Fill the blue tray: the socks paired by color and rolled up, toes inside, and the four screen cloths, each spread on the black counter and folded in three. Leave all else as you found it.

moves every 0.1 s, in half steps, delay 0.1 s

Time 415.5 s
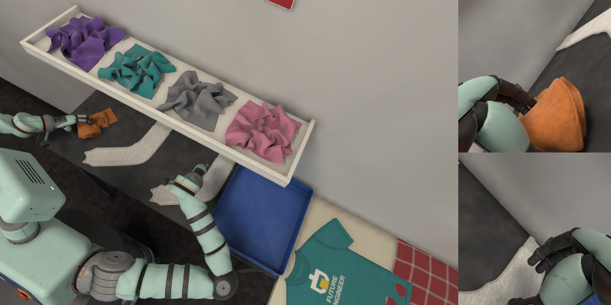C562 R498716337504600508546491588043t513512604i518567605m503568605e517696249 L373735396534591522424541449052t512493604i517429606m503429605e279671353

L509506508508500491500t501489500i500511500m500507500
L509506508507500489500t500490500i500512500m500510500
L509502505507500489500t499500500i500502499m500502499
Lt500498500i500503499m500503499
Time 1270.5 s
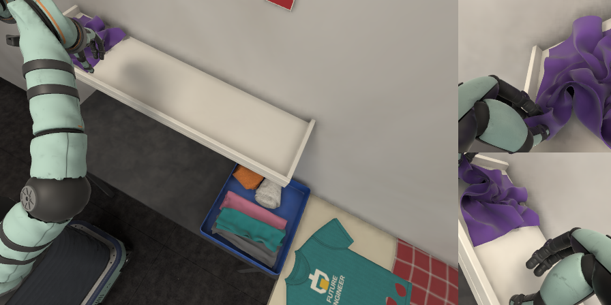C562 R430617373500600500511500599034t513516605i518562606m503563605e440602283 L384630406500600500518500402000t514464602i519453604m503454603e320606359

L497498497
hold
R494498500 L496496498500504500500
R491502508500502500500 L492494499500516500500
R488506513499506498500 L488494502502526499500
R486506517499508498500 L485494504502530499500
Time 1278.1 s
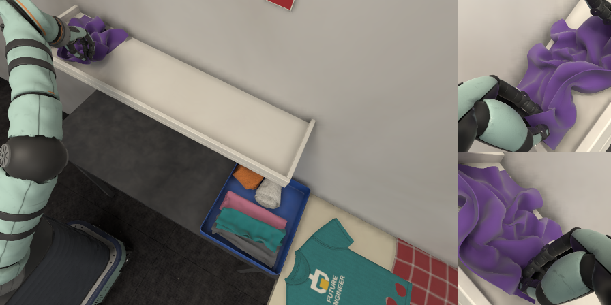C562 R415629391500600500535500594000t514535603i518548605m504547604e426602299 L377626409500600500436500423000t513463602i519453604m503454603e297615372

R499484496
R499494496
hold
hold
R501476483504500499500 L492478491503498497500
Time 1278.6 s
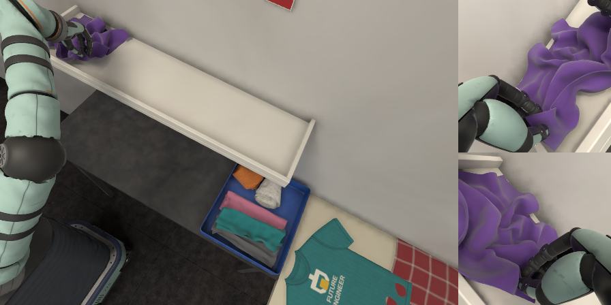C562 R415628391500600500534500594000t514535603i518548605m504547604e426602299 L377626409500600500436500423000t513463602i519453604m503454603e297615372

R503456469509500498500e505478472 L486460483506496495500
R502450462510500497500 L484452477509494495500
R502450462507500496500 L482452479509494495500
R503450466507500496500 L485454482506494495500
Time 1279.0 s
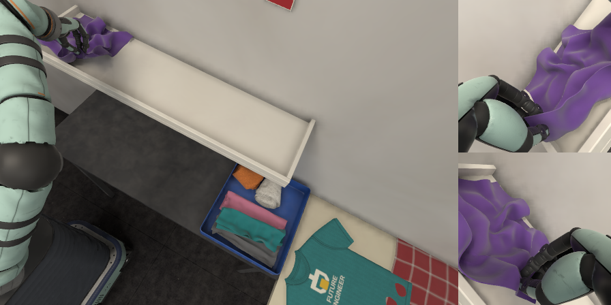C562 R415621386502600505534495594000t514535603i518548605m504547604e427598293 L374620407503600504439505421000t513463602i519453604m503454603e294612370

R503450466509500498500 L484458484506494495500
R496456464506500498500 L482458476506496495500
R491458461506500498500 L482458466505498496500
R488456458506500498500 L481456461505500496500
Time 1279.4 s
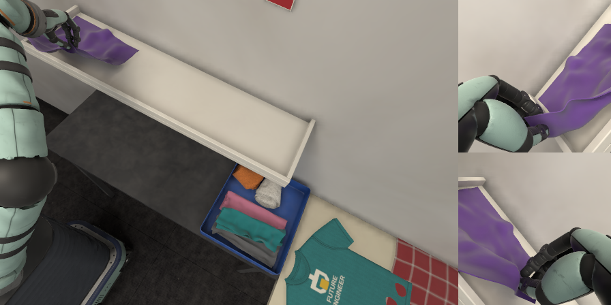C562 R416611379504599511533489594000t514535603i518548605m504547604e429594286 L371611403507599509442511419000t513463602i519453604m503454603e291608368

R488456455506500498500 L479456460506500498500
R487456456504500499500 L479458460506500498500
R488460458504500499500 L479458463503500497500
R487468459503500497500e507496481 L481466461503500497500
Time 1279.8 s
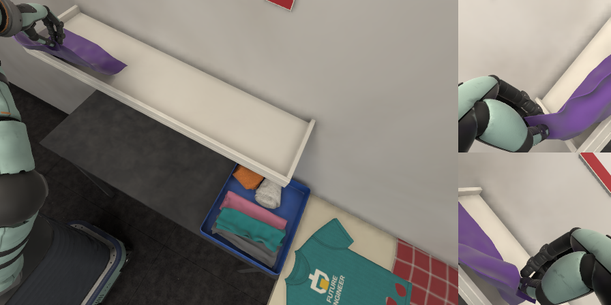C562 R413601370505599515533484593000t514535603i518548605m504547604e429591278 L367602395509599513443516420000t513463602i519453604m503454603e287603364

R482474457503500497500e511502485 L481474459
R484476456e512502487 L478476458502500499500
R483476454502500499500e511502488 L480476457502500499500
R481476456503500500500e508502488 L480476457502500499500
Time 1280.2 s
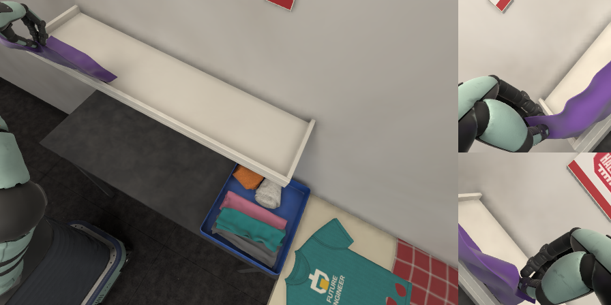C562 R410595360507598518533480592000t514535603i518548605m504547604e432590272 L362595385511598516443519420000t513463602i519453604m503454603e282598360

R482480457e509504489 L478478458502500499500
R485490463500500500500e511504491 L483490464502500499500
R488504471e512506493 L487504472
R492510475 L488510476
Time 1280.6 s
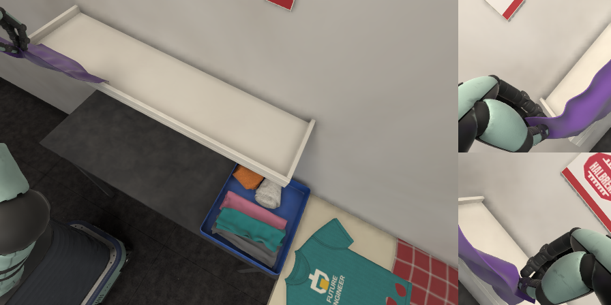C562 R406592352507598520533479592000t514535603i518548605m504547604e435591269 L358593377512598517443521420000t513463602i519453604m503454603e278597357

R492514478 L490514479
R494530484500500500500 L493532485
R498550491 L496550493
R500560497 L499558498
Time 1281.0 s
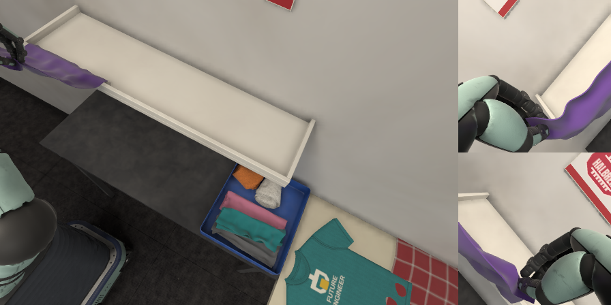C562 R405599348507598520533479592000t514535603i518548605m504547604e439594266 L357599374512598517443521420000t513463602i519453604m503454603e274599358

R502562499 L499562498
R502562499 L499560498
R499556496 L500554497
R499532496 L499532496
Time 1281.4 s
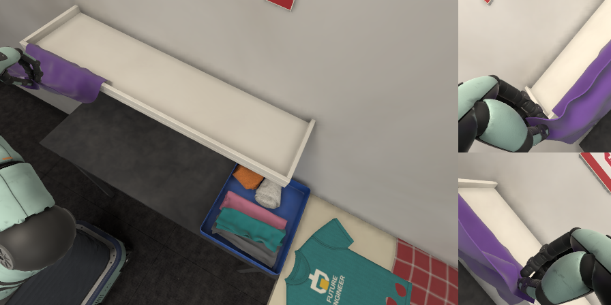C562 R406611348507598520533479592000t514535603i518548605m504547604e442597265 L357611374512598517443521420000t513463602i519453604m503454603e270603361

R499508496
L497498497
hold
hold
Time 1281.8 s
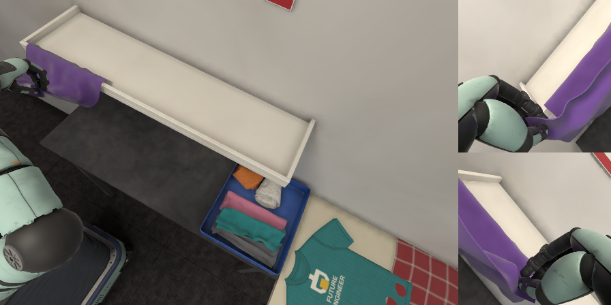C562 R405616348507598520533479592000t514535603i518548605m504547604e444598265 L357616374512598517443521420000t513463602i519453604m503454603e269604362

hold
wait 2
R499530498 L499530498
R502562499 L500562500
R503572500 L500574500
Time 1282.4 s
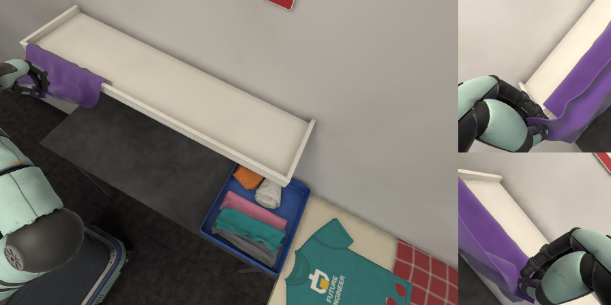C562 R406621348507598520533479592000t514535603i518548605m504547604e446600265 L357621374512598517443521420000t513463602i519453604m503454603e268607363

R503574500 L500574500
R503574497 L498572501
R502572496 L497572500
R500572497 L499572498
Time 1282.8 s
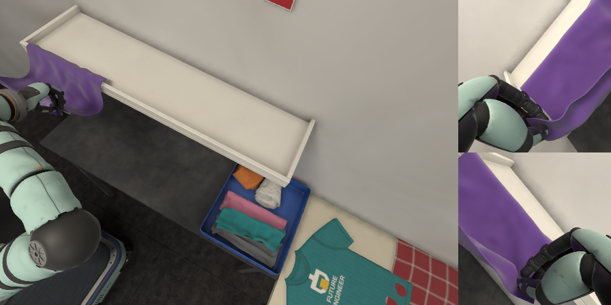C562 R406636349507598520533479592000t514535603i518548605m504547604e449604266 L357636375512598517443521420000t513463602i519453604m503454603e266611366

R503572500 L500572500
R506570508504500499500 L505570509505500496500
R510566515510500497500 L509566516509500492500
R510564518513500494500 L511564519511502491500
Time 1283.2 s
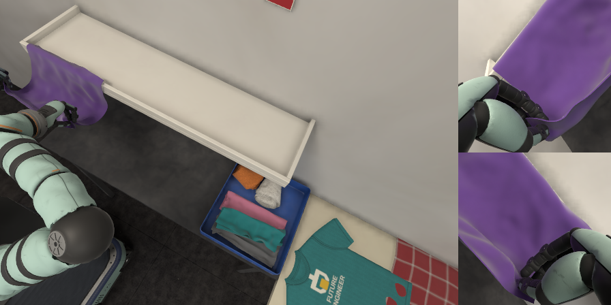C562 R408654350508597522533476591000t514535603i518548605m504547604e453611270 L358654376514597519444524421000t513463602i519453604m503454603e266620371

R509560516512500495500 L511560517510502494500
R505536509509500498500 L505536509507500496500
L500510500
hold
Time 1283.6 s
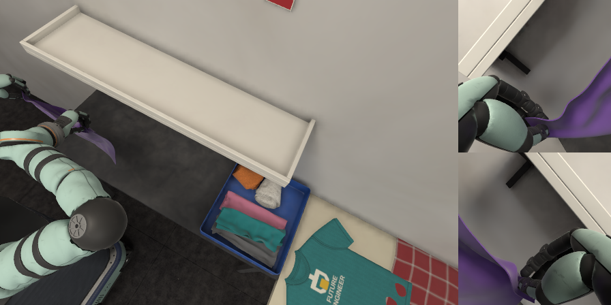C562 R410665354511595529532469589000t514535603i518548605m504547604e455615273 L360665380518595525444531423000t513463602i519453604m503454603e267625374

hold
hold
hold
hold
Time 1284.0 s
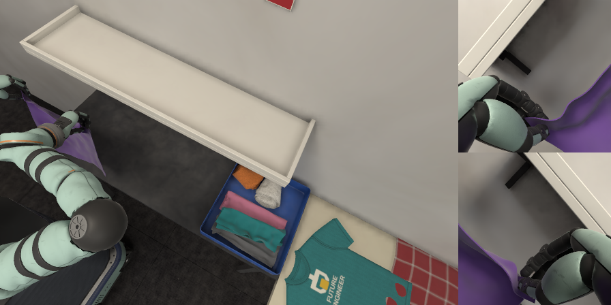C562 R410664353511595529532469589000t514535603i518548605m504547604e455615273 L360665380518595525444531423000t513463602i519453604m503454603e267625374

hold
hold
B500495500
B500486500
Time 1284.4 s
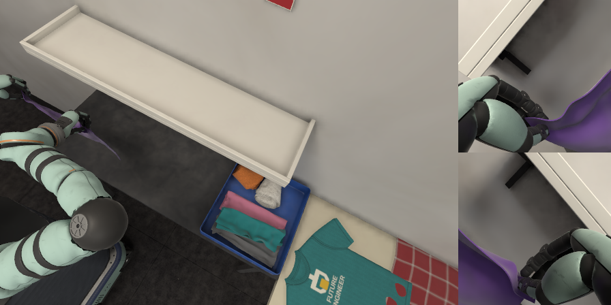C562 R410664354511595529532469589000t514535603i518548605m504547604e455615273 L360665380518595525444531423000t513463602i519453604m503454603e267625374

L505496496500500500500 B500474500
B500463499
B500453499
B500445499
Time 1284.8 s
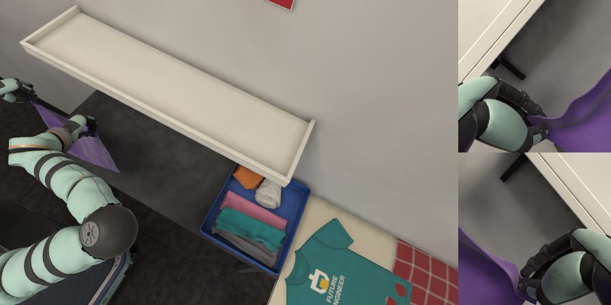C562 R421664348511595529532469589000t514535603i518548605m504547604e470616265 L371665374519595525444531423000t513463602i519453604m503454603e282625367

R502498496 B500440499
B500437499
B500437500
B500438500
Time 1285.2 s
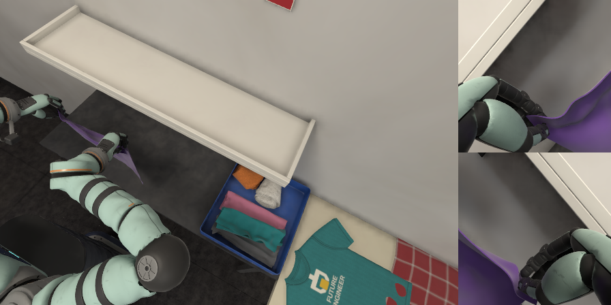C562 R445665335511595529533469589000t514535603i518548605m504547604e493615253 L396665361518595525444531423000t513463602i519453604m503454603e306625354

B501442499
B501448499
B500457499
B500467499
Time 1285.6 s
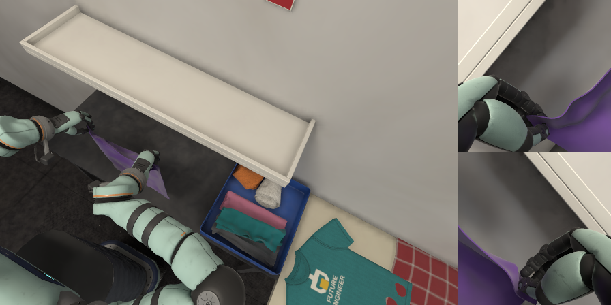C562 R466665324510595529533469589000t514535603i518548605m504547604e510615244 L416664351518595525444531423000t513463602i519453604m503454603e323625346

B500478500
B500490500
hold
hold
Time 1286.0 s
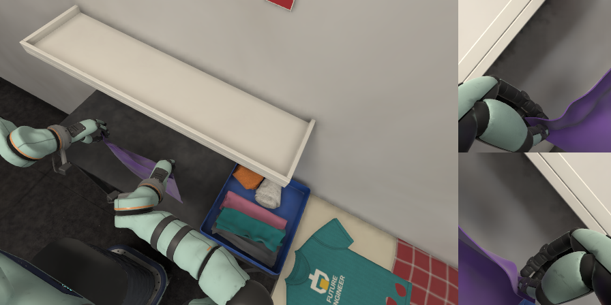C562 R475665319511595529533469589000t514535603i518548605m504547604e519615240 L425664346518595525444531423000t513463602i519453604m503454603e331625341

hold
hold
hold
hold
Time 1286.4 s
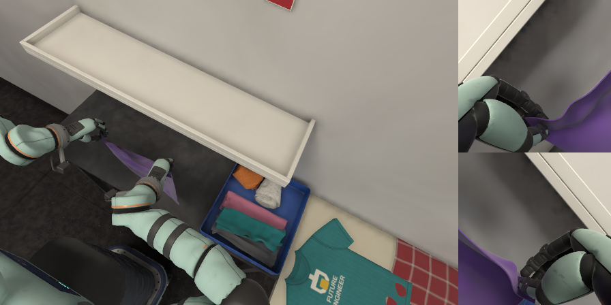C562 R474665320511595529533469589000t514535603i518548605m504547604e519615239 L424665347519595525444531423000t513463602i519453604m503454603e332625341

hold
hold
hold
hold
